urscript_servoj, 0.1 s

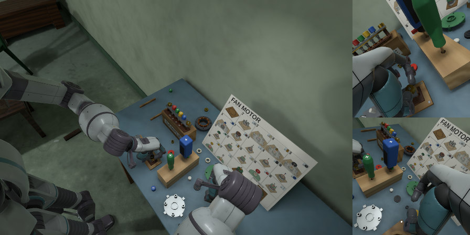R joints 22 43 0 109 69 -98 -12, 534 -360 200, -30 7 -95, 77 61 -20, 8, tips 24 38 133, 26 78 136, 9 54 92. L joints 41 26 -75 121 1 -98 79, 456 -57 50, 1 0 -100, -100 -7 -1, 2, tips 17 -41 133, 36 -71 135, 9 -56 87. Torso joints 563. Base. Camera 287 -554 999, 32 53 -79, 84 -55 -2
servoj([0.3886, 0.7441, 0.0087, 1.9070, 1.2043, -1.7037, -0.2017]) # right
rq_move(239) # right
set_thumb([0.024, 0.038, 0.133]) # right
set_index([0.026, 0.078, 0.136]) # right
set_middle([0.009, 0.054, 0.092]) # right
servoj([0.7083, 0.4463, -1.3016, 2.1150, 0.0231, -1.7029, 1.3813]) # left
rq_move(250) # left
set_thumb([0.017, -0.041, 0.133]) # left
set_index([0.036, -0.071, 0.135]) # left
set_middle([0.009, -0.056, 0.087]) # left
set_torso([0.563])
set_base([0.000, 0.000, 0.0000])

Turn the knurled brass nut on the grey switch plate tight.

servoj([0.3900, 0.7440, 0.0082, 1.9075, 1.2039, -1.7041, -0.2008]) # right
set_index([0.027, 0.078, 0.136]) # right
servoj([0.7080, 0.4483, -1.3021, 2.1139, 0.0226, -1.6998, 1.3806]) # left
rq_move(255) # left
set_thumb([0.013, -0.045, 0.132]) # left
set_index([0.037, -0.067, 0.134]) # left
set_middle([0.009, -0.056, 0.086]) # left
set_base([0.000, 0.000, -0.0001])
